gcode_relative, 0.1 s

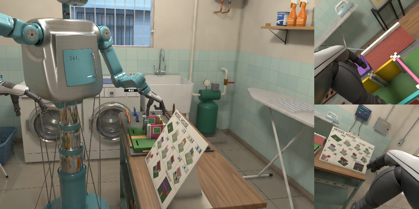R 337 -431 1130, 16 36 -92, 88 38 30, 96, tips 15 -12 123, 21 106 124, 4 106 125. L 437 268 967, 3 -2 -100, -67 -74 -1, 54, tips 15 1 124, 15 -94 126, 6 -44 75. Base. Camera 1279 -981 1450, -53 80 -27, 83 56 4

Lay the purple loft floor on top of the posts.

T2 G91 G1 X3.3 Y18.6 Z-1.1 A-0.6 B-0.6 C-0.3 S39.9
T2 M100 (thumb) 0.1 -3.9 -0.1
T2 M100 (index) 0.1 3.9 0.0
